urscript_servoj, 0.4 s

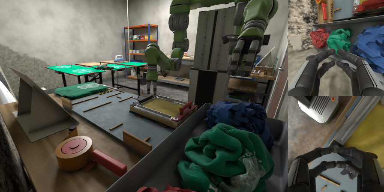R joints -4 -23 50 89 113 156 80, 411 -174 73, 0 0 -100, 79 61 0, 14, tips 18 -16 131, 18 14 130, -18 7 127, -18 -7 127. L joints 15 -16 56 104 141 132 123, 533 274 281, 64 0 -77, -77 0 -64, 3, tips 18 10 147, 18 -9 147, -18 -9 147, -18 9 147. Torso joints 748. Base. Camera 1073 334 356, -71 -62 -33, -65 76 -1
servoj([-0.0715, -0.4058, 0.8667, 1.5580, 1.9711, 2.7216, 1.3892]) # right
rq_move(226) # right
set_thumb([0.018, -0.016, 0.131]) # right
set_index([0.018, 0.014, 0.130]) # right
set_middle([-0.018, 0.007, 0.127]) # right
set_ring([-0.018, -0.007, 0.127]) # right
servoj([0.2575, -0.2718, 0.9802, 1.8065, 2.4653, 2.3098, 2.1419]) # left
rq_move(248) # left
set_thumb([0.018, 0.010, 0.147]) # left
set_index([0.018, -0.009, 0.147]) # left
set_middle([-0.018, -0.009, 0.147]) # left
set_ring([-0.018, 0.009, 0.147]) # left
set_torso([0.748])
set_base([0.000, 0.000, 0.0000])

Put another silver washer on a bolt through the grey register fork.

servoj([-0.0712, -0.3885, 0.8199, 1.5762, 1.9991, 2.6898, 1.4168]) # right
rq_move(255) # right
set_thumb([0.018, -0.011, 0.129]) # right
set_index([0.018, 0.007, 0.127]) # right
set_thumb([0.018, 0.010, 0.146]) # left
set_index([0.018, -0.010, 0.146]) # left
set_ring([-0.018, 0.010, 0.147]) # left
set_base([0.000, 0.000, 0.0002])
